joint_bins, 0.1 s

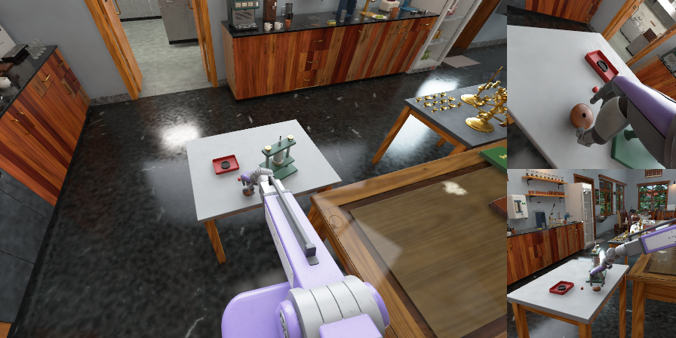R joints 1 68 68 23 -36 -37, 659 51 41, 0 0 -100, 93 37 0, 32, tips 15 10 122, 15 78 122, 6 36 87, -8 31 79, -18 32 70. Torso joints 703. Base. Head -12 49. Camera 32 155 920, 64 -14 -75, -21 -98 0

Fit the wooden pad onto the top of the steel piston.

128 125 130 130 130 126 77 128 128 128 128 126 128 128 128 128 128 128 128 128 128 128 128 128 128 128 128 128
